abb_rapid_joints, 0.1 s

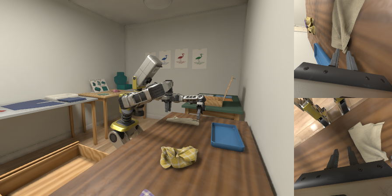R joints 110 15 -83 112 -67 94 -63, 298 3 911, 0 -1 -100, 31 95 -1, 28. L joints 70 51 -63 80 123 -77 23, 506 176 838, -1 -78 -62, 0 62 -78, 22. Torso joints 238. Base. Camera 669 -1086 1203, -45 88 -17, 89 46 0
T_ROB_R: MoveAbsJ [110.3,15.3,-83.4,112.3,-67.4,93.7,-63.0], vmax, fine, tool0;
T_ROB_R: g_MoveTo 28.0;
T_ROB_L: MoveAbsJ [69.9,51.2,-63.3,80.4,122.7,-76.5,22.6], vmax, fine, tool0;
T_ROB_L: g_MoveTo 21.9;
Set_torso [238.2];
Set_base [0.0,0.0,0.0];

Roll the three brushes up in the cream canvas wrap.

! wait
